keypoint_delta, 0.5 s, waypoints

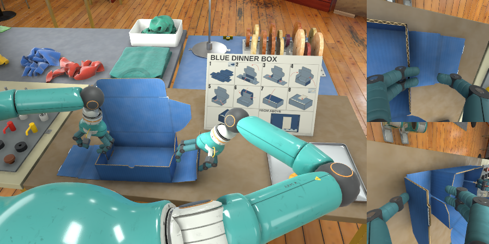R -14 732 643, -59 80 6, -80 -60 8, 69, tips 0 -45 141, 12 41 143, -12 41 142. L -354 735 722, -23 97 3, -97 -23 10, 31, tips 0 25 129, 12 -22 130, -12 -24 131. Base. Camera 805, -3 65 76, 100 5 0

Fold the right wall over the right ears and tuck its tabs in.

R476465504461482502487472500t500507500i500500500m500500500 L500514500487495499501502497t500499500i500490506m500494502 B500500500
